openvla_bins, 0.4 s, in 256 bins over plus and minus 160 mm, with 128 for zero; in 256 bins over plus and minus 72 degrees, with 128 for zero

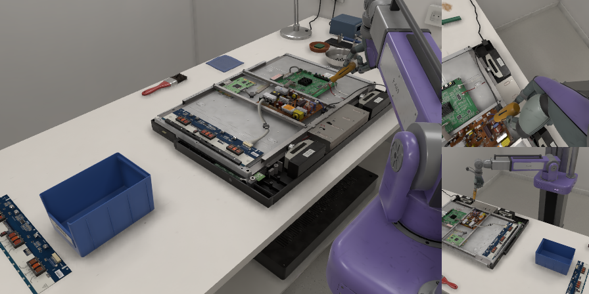R 414 -252 1270, -53 39 75, 73 66 18, 3, tips 14 29 121, 16 61 122, 7 33 70, -8 29 64, -18 31 57. Camera 1596, -2 -80 -59

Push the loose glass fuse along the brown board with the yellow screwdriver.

132 152 123 130 135 154 0 128 128 128 128 128 128 128 128 128 128 128 128 128 128 128
